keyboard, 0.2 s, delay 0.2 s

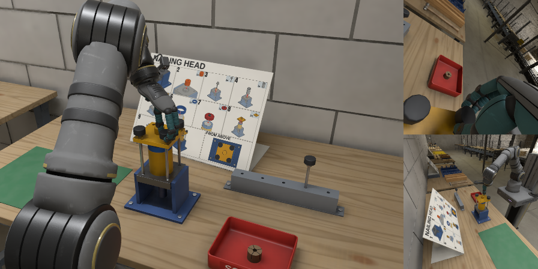R -77 382 720, 1 100 0, 60 0 -80, 21, tips 13 22 104, 20 55 105, 4 55 105. Base. Camera 605, 0 47 88, 100 0 0

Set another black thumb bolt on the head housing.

> w1 q23 z6 thumb 0 -2 0 index 0 2 0 middle 0 2 0
